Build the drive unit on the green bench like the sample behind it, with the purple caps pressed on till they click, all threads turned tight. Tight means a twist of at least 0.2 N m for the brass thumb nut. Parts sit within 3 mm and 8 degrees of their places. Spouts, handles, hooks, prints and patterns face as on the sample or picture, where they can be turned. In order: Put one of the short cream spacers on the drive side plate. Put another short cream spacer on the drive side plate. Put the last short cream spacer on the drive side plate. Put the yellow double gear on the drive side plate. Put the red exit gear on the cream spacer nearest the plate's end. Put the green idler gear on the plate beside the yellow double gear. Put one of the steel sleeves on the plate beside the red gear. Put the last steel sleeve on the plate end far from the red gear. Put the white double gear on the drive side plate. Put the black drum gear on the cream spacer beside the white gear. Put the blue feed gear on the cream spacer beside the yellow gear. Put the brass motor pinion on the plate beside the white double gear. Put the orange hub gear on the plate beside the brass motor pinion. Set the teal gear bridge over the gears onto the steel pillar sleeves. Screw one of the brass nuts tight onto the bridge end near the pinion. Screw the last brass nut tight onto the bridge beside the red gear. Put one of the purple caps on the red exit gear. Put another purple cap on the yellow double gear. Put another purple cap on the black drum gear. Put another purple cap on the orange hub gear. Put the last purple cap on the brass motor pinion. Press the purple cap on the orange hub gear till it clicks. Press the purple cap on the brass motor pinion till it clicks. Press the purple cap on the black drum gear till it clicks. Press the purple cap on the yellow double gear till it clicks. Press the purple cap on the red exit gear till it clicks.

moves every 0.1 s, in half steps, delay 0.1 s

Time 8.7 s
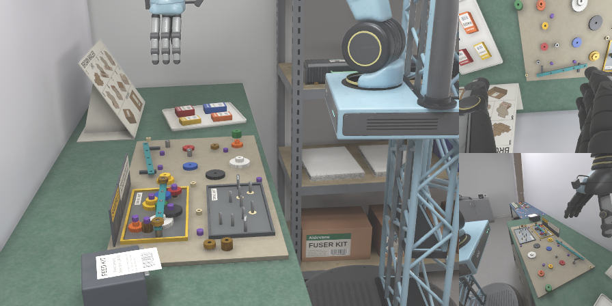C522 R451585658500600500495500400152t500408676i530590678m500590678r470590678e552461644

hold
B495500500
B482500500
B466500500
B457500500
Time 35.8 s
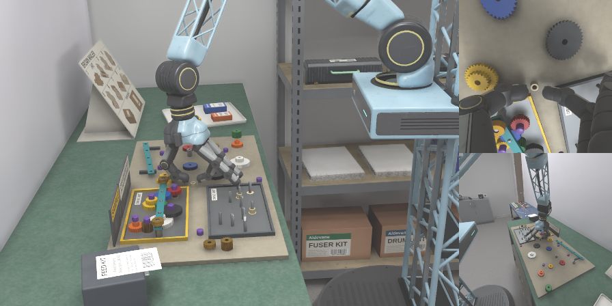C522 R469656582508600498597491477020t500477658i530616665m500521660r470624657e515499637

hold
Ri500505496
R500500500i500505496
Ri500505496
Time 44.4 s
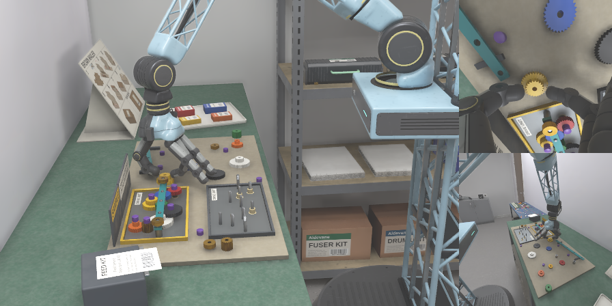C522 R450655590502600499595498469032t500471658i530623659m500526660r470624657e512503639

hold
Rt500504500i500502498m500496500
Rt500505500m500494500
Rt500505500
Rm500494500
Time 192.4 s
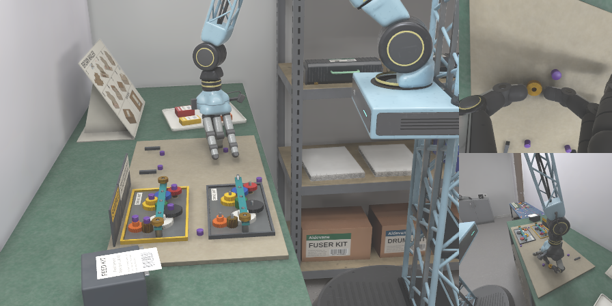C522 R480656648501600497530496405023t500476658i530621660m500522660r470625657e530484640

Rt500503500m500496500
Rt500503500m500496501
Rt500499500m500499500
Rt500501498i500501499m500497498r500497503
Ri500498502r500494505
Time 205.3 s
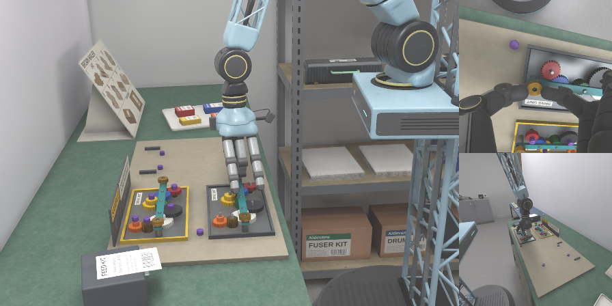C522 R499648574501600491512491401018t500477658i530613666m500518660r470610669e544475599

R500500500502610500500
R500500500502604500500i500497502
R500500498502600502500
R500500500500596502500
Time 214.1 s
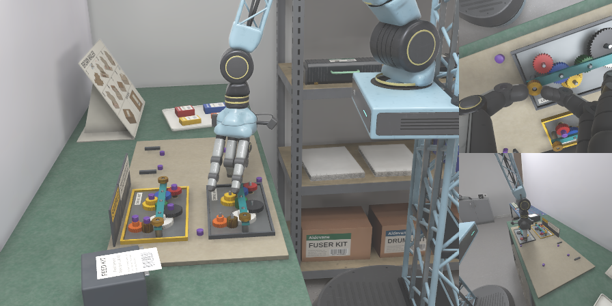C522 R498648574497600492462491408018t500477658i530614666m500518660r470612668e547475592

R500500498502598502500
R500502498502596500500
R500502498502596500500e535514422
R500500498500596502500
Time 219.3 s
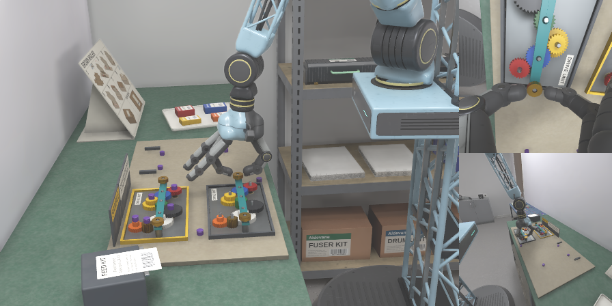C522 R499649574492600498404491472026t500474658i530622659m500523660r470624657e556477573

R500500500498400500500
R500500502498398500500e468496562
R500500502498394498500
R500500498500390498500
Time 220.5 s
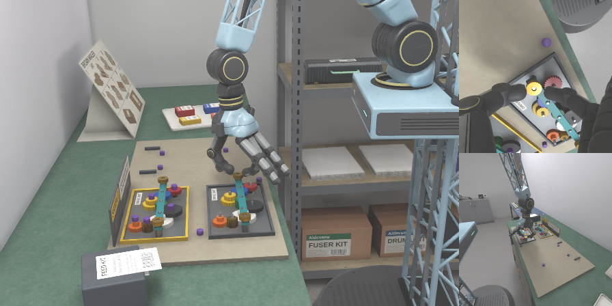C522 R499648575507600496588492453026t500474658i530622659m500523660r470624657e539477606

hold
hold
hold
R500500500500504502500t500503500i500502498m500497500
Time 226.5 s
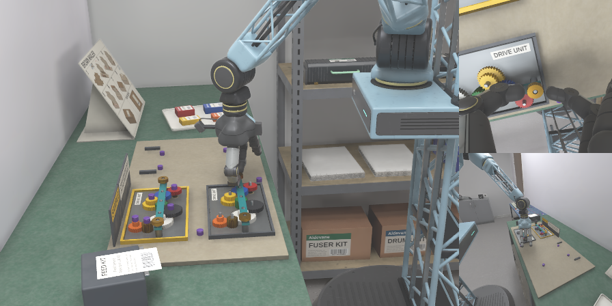C522 R499651574501600506514494599032t500471658i530623659m500526660r470625657e571500533

Ri500503497
R502498500500500500500
hold
hold
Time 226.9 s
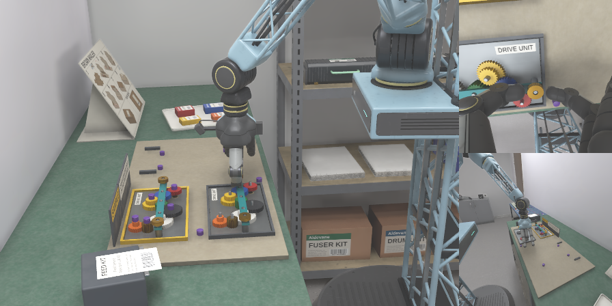C522 R499651574500600505505495600032t500471658i530622659m500526660r470625657e570498535

hold
Rt500502500i500502498m500499500
Rt500505500m500495500
hold
Rt500504500i500503497m500495500
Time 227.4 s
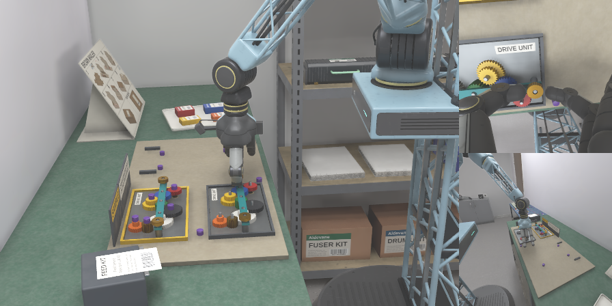C522 R499651574500600505505495600027t500474658i530621660m500524660r470625657e570498535

Rt500499500m500495500
Rt500500499m500497499
Rt500506496i500501499m500487493r500497502
Rt500513493i500497502m500479488r500493506
R500500500500502500500t500515492i500494505m500476485r500491508
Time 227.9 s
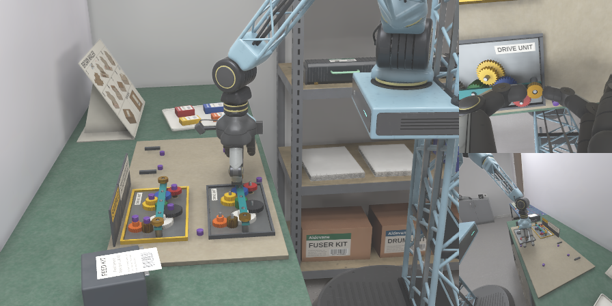C522 R499651574500600505505495600022t500475657i530620661m500520660r470623658e570498535

R500500498500512500500t500516492i500493505m500476486r500493506
R500500498500526500500i500495503r500494504e507516482
R500500500500542500500i500496503m500476487r500495504
R500500500500554500500i500493504r500497502
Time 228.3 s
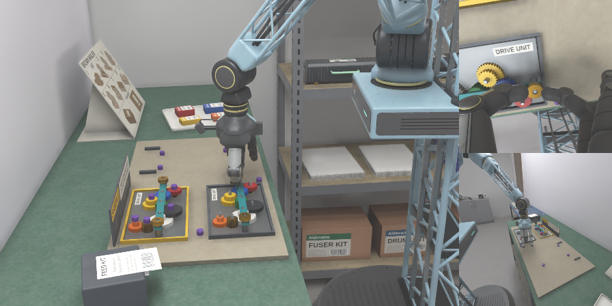C522 R499651574501600505514495599019t500477657i530611668m500519659r470612668e571500533

R500500500500562502500
R500500500500564502500i500496502e508530472
R500500500500564500500i500495503r500498501
R500500500500562500500i500494503
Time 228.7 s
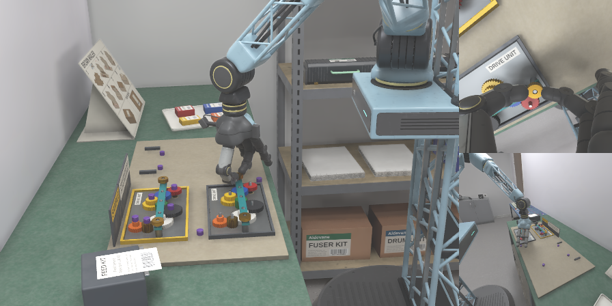C522 R499651574503600504554495584018t500477657i530604672m500519659r470608670e572505528

R500500500500562502500r500497502
R500500500500564502500r500496502e505526482
R500502500500564500500i500497501
R500502500500564500500
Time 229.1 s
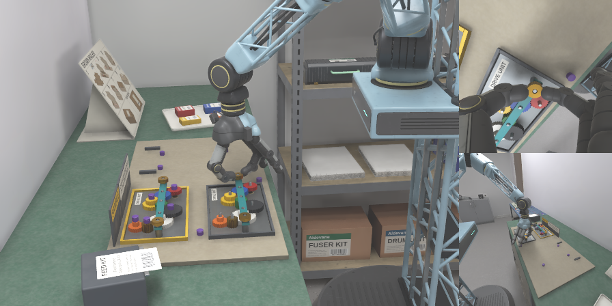C522 R499651574504600503586495551018t500477657i530598675m500519659r470605672e573510524

R500502500500564502500i500497501r500497501e501522486
R500502500500564502500r500496502
R500502500500564500500e501522486
R500502502500562500500r500496502
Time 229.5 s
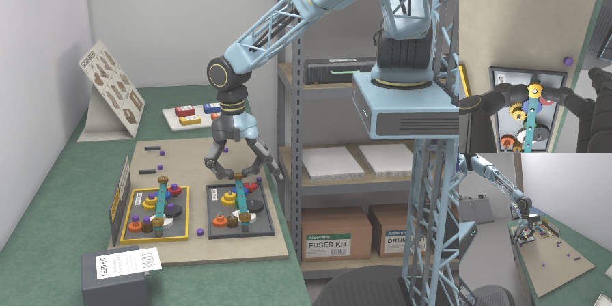C522 R499651574505600501600495507018t500477658i530595676m500519659r470600674e574514521

R502504502500552500500
R502504502500540502500e500514492
R502504504500524500500
Rr500498500
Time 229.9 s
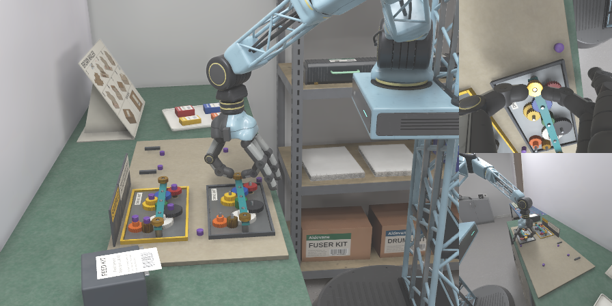C522 R499650573505600499595495471018t500477658i530595676m500519659r470597676e574517519

hold
hold
R502506504500488500500t500509496m500486494
R502504504500480500500t500501500m500498500r500501500
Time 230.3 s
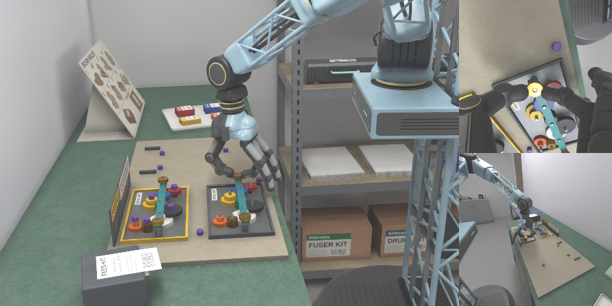C522 R499650573505600498594495467018t500477657i530595676m500519659r470595676e574518519

Rt500499500m500500501
R502502504500502500500m500501500
R502498504500512500500t500499500m500501500
R504492504500514500500t500498500m500501500
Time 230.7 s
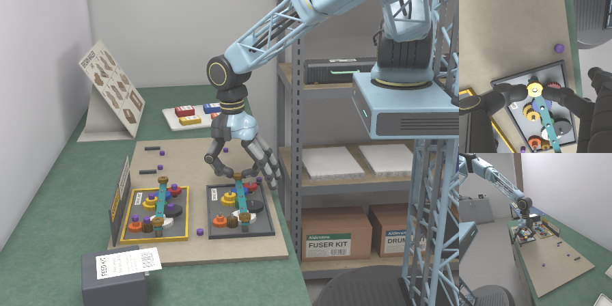C522 R499650573505600499596495473020t500476658i530595676m500519659r470596676e574517519

R508482506500504500500t500495500m500505500e512492501
R515474513500488500500t500495500i500514492m500505500r500514493e516480507
R529472526500470500500t500497500i500517491r500517491e519466515
R542476538500458502500t500499500i500517490r500520487e521456521
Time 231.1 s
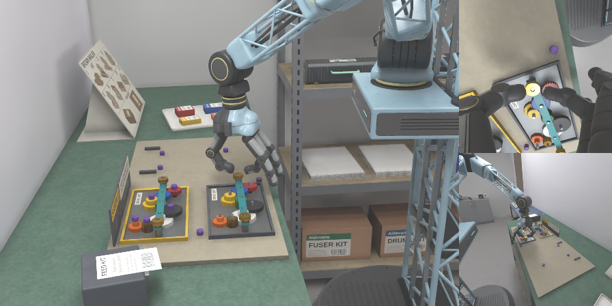C522 R501647575505600499596495471028t500473658i530597675m500523659r470599675e576515520

R549490545500454502500i500515490m500501501r500513491
R548506543500456500500i500513490r500512491
R534522532502466500500i500510492
R521526519502478500500r500504496
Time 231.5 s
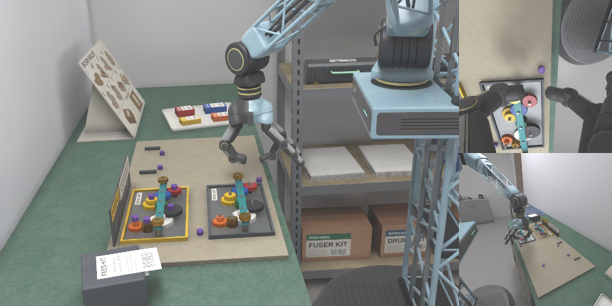C522 R510645584503600499600497503031t500471657i530619662m500525660r470620661e579506525

R512522509r500503497
R504516504r500504496
R500510502i500501499
R500504500500500500500
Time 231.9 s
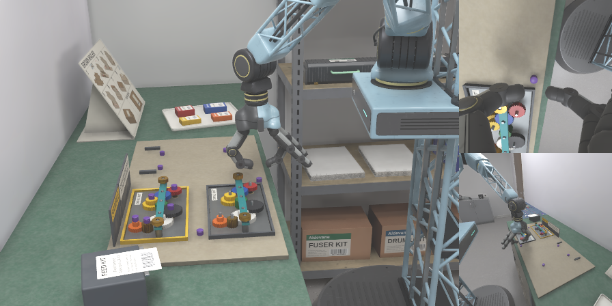C522 R513649586503600500599497512031t500471657i530624658m500526660r470621660e576506526

R500500500r500503497
hold
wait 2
R500506500t500504501m500496500
R500514500t500505501m500495500e492516492
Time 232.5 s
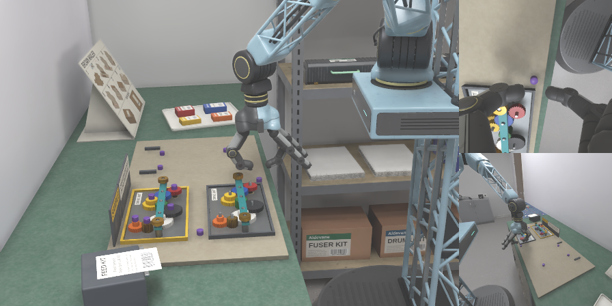C522 R513650586503600500599497512031t500471657i530624657m500526660r470620661e576507526

R500524500t500502500m500499500
R500526500t500503498i500498502m500494497r500503497
R500524502t500500499i500501500m500499500r500505496
R500518500m500498500
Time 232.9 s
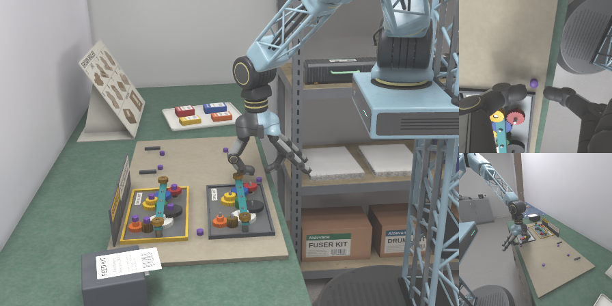C522 R513654586503600501599497512023t500475658i530624657m500522660r470620661e573510524

R500512500t500504499i500496503m500494498r500502498
R500506500t500501501i500499500m500501501r500503497
Rt500501501i500503497m500502501r500504496
Ri500503497r500505496
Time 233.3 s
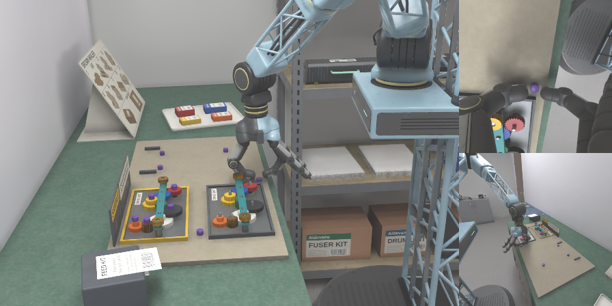C522 R513657586503600500599497512017t500477657i530619662m500517659r470620661e571512524

R500500500
Ri500503497
Rt500503500i500506494m500498500
Rt500506500m500495500
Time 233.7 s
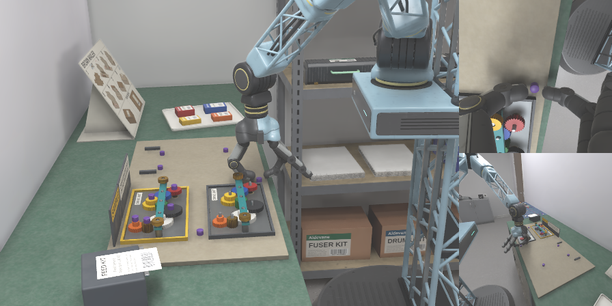C522 R513657586503600500599497512021t500477658i530618663m500521660r470624657e571512524

Ri500507494
Rt500504500m500495500
Rt500504500m500495500
Rm500495500
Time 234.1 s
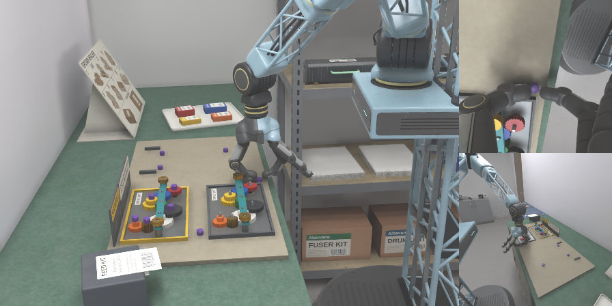C522 R513657586503600500599497512011t500482658i530622659m500516660r470625657e571512524

Rt500504499m500495500
Rt500500498i500499500m500497498r500498501
Rt500501498i500496503r500495504
R500496500i500495504m500497497r500493506
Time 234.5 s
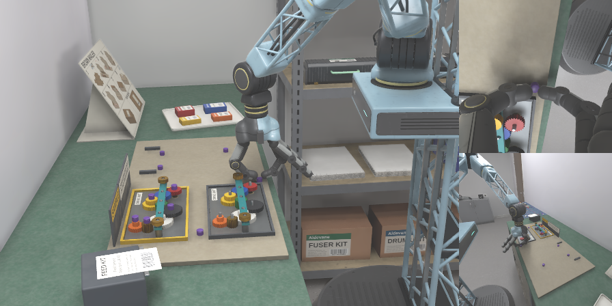C522 R513657586503600500599497512007t500483659i530624658m500514661r470624658e571512524

R500486500500498500500i500497502r500493506
R500474498500494500500r500492506
R496466494500486500500e526480505
R493460486500470500500i500503497r500495503e532474508
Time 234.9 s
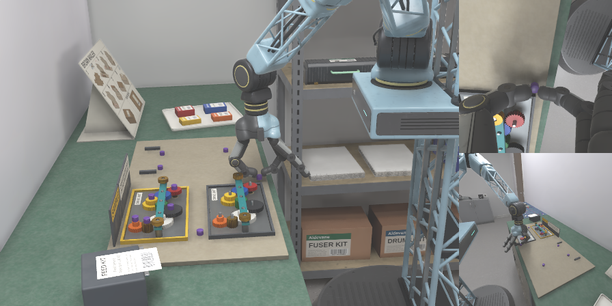C522 R513654586503600500599497514008t500482658i530613667m500513660r470616664e573509525

R491458475500456498500r500496503e535466512
R492458471500444498500e535462516
R490462469500438500500e535462518
R488468467500434500500e529466520
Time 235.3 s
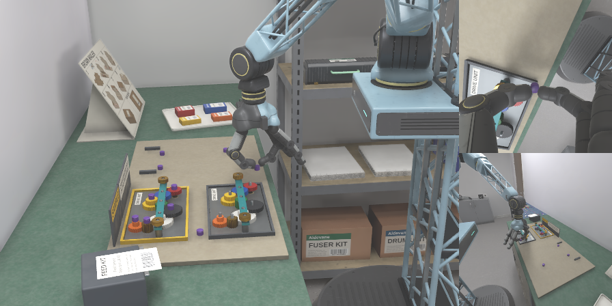C522 R511646581504600501590496543008t500482658i530610669m500513660r470610668e580503527

R488478465500434500500e521470519
R488492467500434500500e509476519
R488502467500436500500e501482516
R490512471500442498500e493490512
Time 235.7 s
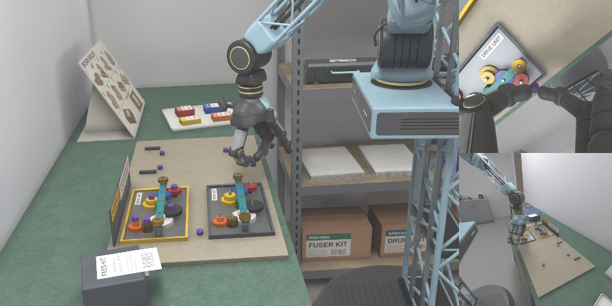C522 R509641574502600503559497580008t500482658i530610669m500513660r470610669e585496531

R491516475500452500500e487494509
R493518482500466500500e488498505
R497514490500478500500e490500503
R498508496498490500500e494502502
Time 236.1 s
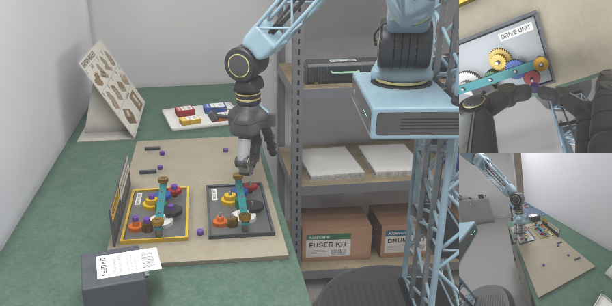C522 R507644569501600504527496596008t500482658i530610669m500513660r470610669e583495533

R500502498e498500502
R500500500500500500500e500498500
Re500498500
hold
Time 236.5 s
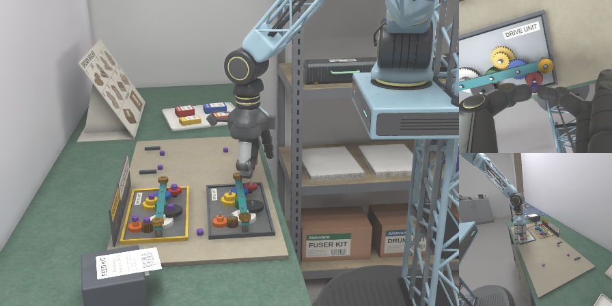C522 R507645568501600503522497597008t500482658i530610669m500513660r470610669e582495533

hold
hold
R500498502
R500498504
hold
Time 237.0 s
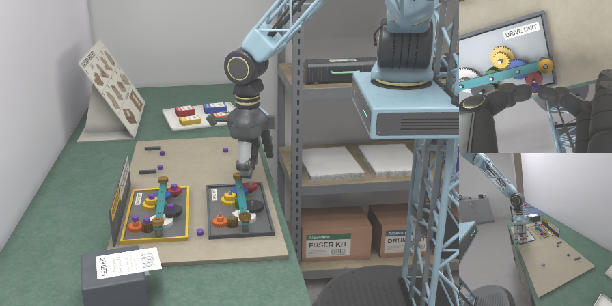C522 R507645568501600504522496597008t500482658i530610669m500513660r470610669e582495533

hold
hold
R500508500
R500514500
R500516500
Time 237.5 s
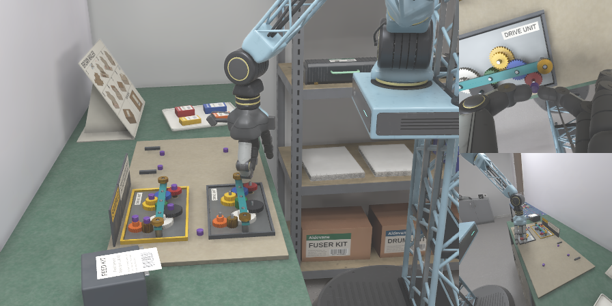C522 R507646569501600503522496597008t500482658i530610669m500513660r470610669e581495533

R502514500
R502512500
R500510500
R500506500
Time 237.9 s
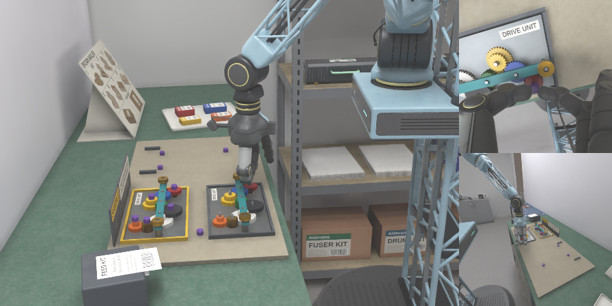C522 R507649569501600504522496597008t500482658i530610669m500513660r470610669e579497533

R500506500
R500506500
R500506500
hold
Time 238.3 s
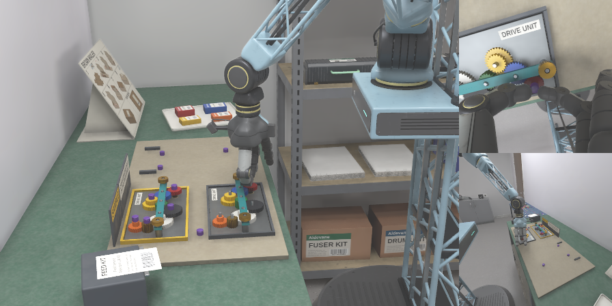C522 R507650568501600504522496597008t500482658i530610669m500513660r470610669e578498532

hold
hold
Rt500501499i500503498m500499499
R500498502t500499500i500501500m500499500
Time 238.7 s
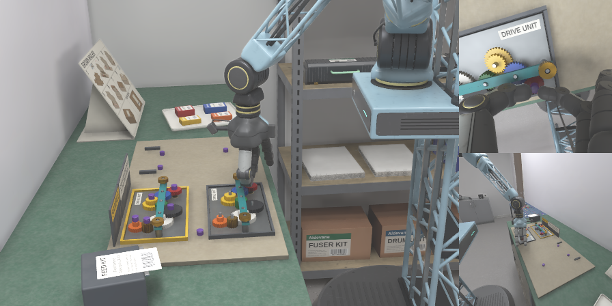C522 R507650568501600504522496597008t500482658i530610669m500513660r470610669e578498532

R500496502m500501500
R500496500t500499500
R500494500t500498500i500502499m500503500r500503498
R500492498t500495500i500508494m500507500r500509494
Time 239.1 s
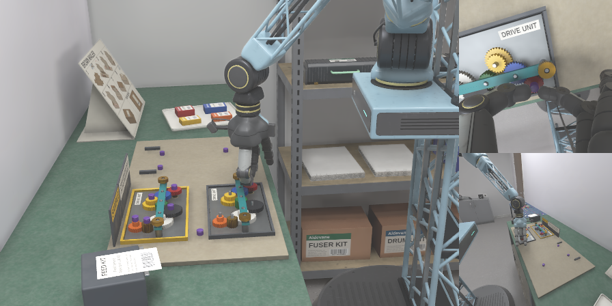C522 R507650568501600503522496597009t500481658i530610668m500514660r470610669e578497532

R495486488500498500500i500511492r500511492
R484482473i500510492r500510492e519506489
R469486446502494500500i500507494r500506494e519522475
R454494423502492500500r500504496e514534467
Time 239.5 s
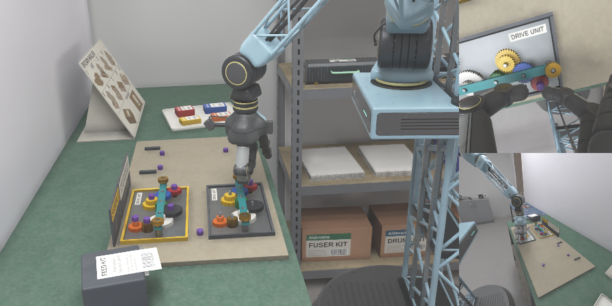C522 R504647565501600504521496598020t500477658i530621660m500520660r470621661e581497532

R444498401502490500500i500503497r500505496
R436500390502488500500i500502498r500505496
R433502384504488500500i500502498r500505496e492556459
R432504386502490500500i500503497r500501499e488560461
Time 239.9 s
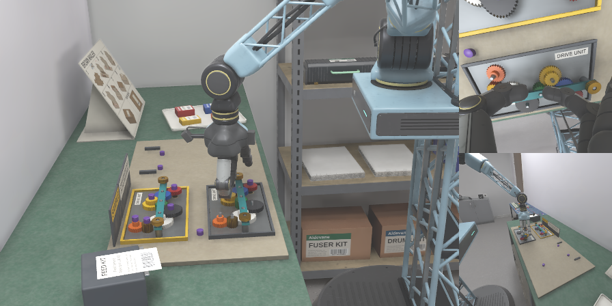C522 R492646543501600506513494599021t500477658i530622659m500521660r470624658e583506524

R440508394502490500500e482558469
R449514411500490500500e477550477
R464516438
R478514463498496500500
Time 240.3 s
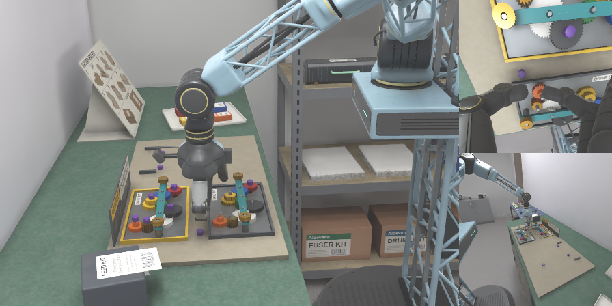C522 R480648522501600509506491599021t500476658i530622659m500521660r470624657e579519517

R489506483i500504496
hold
hold
hold
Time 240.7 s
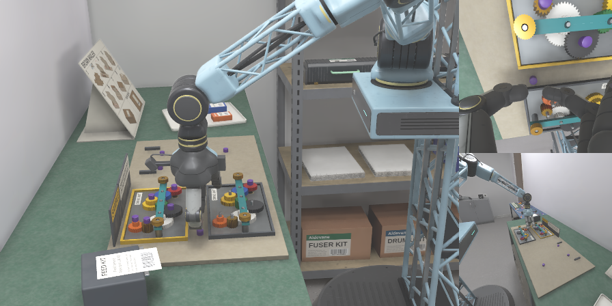C522 R478649519501600509505491599021t500476658i530622659m500521660r470624657e577522516

R500506502500500502500
R500516502
R502524500
R500526500
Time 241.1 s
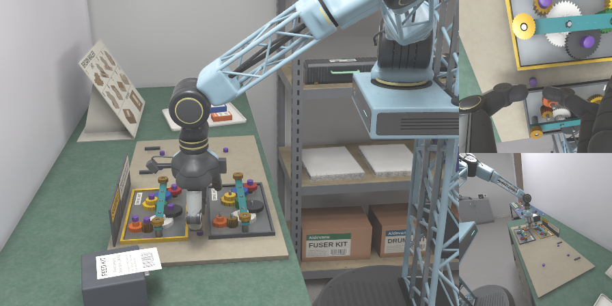C522 R478652519500600509505491599021t500476658i530622659m500521660r470624657e577522515

R500522500
R500518500
R502512502
R502508502
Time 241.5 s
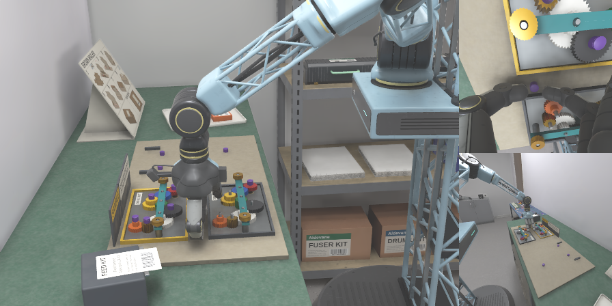C522 R478656519500600509505491599021t500476658i530622659m500521660r470624657e575525515

hold
R500500500
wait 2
Rt500504500i500503498m500497500
Rt500505500m500495500
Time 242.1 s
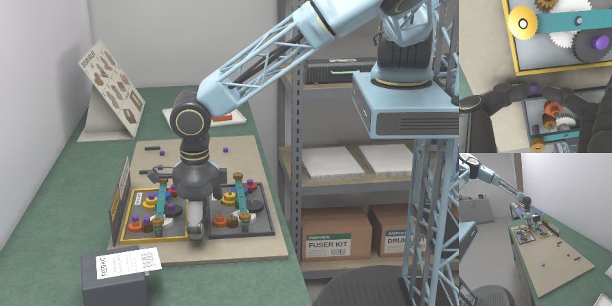C522 R479657519500600509505491599021t500477658i530622659m500521660r470624657e575525514

Rt500505500
Rt500504500m500495500
Rt500503500m500495500
Rt500503500m500495500
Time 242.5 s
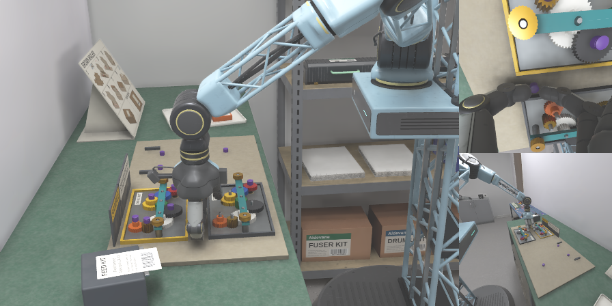C522 R479657519500600509505491599010t500482658i530624657m500515660r470624657e575525514

Rt500504499m500495500
Rt500500499i500499501m500498499r500499501
Rt500501498i500494505m500497497r500496504
Rt500503498i500493506m500495497r500494505
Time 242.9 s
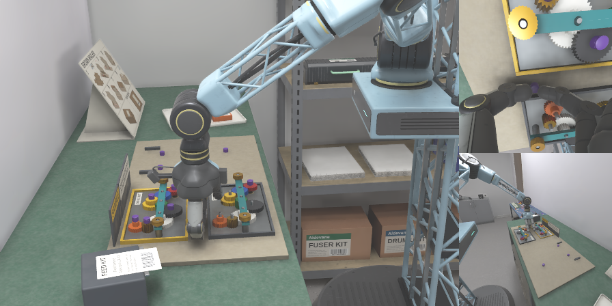C522 R479657519500600509505491599008t500482659i530624657m500513661r470624658e575525514

R500496500i500492506r500494505
R500490500i500492506r500497503
R502482506500498500500i500492506e508490502
R507472518500496500500e512478509
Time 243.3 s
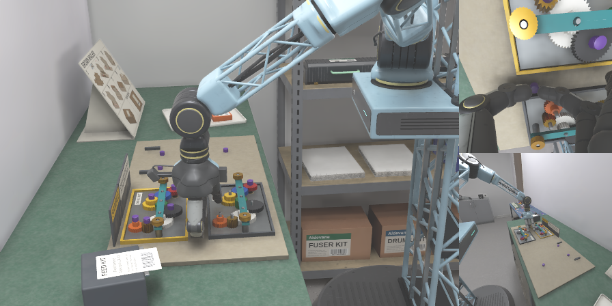C522 R479656519500600509505491600008t500482658i530614665m500513660r470616665e575525515

R518464539498492500500i500496503r500499500e513458519
R528460566496488500500e514438531
R539462590496482500500r500497502e512426541
R544464607496478498500t500503499r500494504e507420550
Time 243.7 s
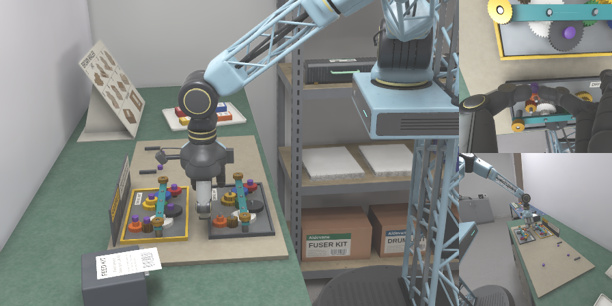C522 R483648529499600507498493600008t500482658i530610669m500513660r470615665e578516518

R546474609498478498500e499424556
R542488601498482498500e493438552
R534498576498486498500e490458539
R521504549500490498500
